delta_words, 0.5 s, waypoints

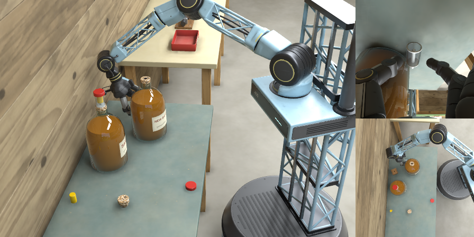R -250 1188 1811, 37 93 -2, 12 -3 99, 49, tips 0 -37 176, 30 123 159, 0 35 178, -30 123 159. Camera 1254, -2 57 82, 100 3 0

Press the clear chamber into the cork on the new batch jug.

R left 4 down 12 tipaway 0 close 1t500500500i500502498m500500500r500502498
